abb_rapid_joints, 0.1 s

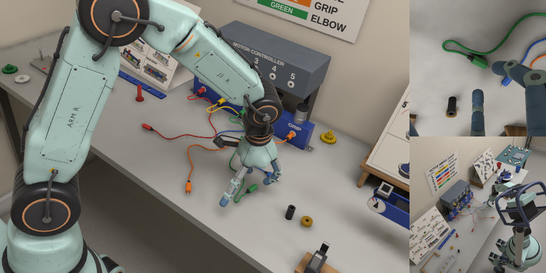R joints 34 8 114 17 41 -40, 378 -227 55, 16 -2 -99, 98 -7 16, 103, tips 0 -117 122, 26 15 147, -26 15 146. Torso joints 118. Base. Camera -253 -500 729, 63 44 -64, 62 -78 8
MoveAbsJ [33.7,7.7,114.3,16.7,40.5,-40.2], vmax, fine, tool0;
g_MoveTo 102.6;
Set_thumb [0.0,-117.3,122.2];
Set_index [26.2,15.1,146.6];
Set_middle [-26.2,15.4,146.4];
Set_torso [117.7];
Set_base [0.0,0.0,0.0];

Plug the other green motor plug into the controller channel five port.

MoveAbsJ [33.6,7.9,114.8,16.7,39.8,-40.0], vmax, fine, tool0;
g_MoveTo 102.5;
Set_thumb [0.0,-117.3,122.3];
Set_index [25.6,14.9,146.3];
Set_middle [-26.1,15.0,146.3];
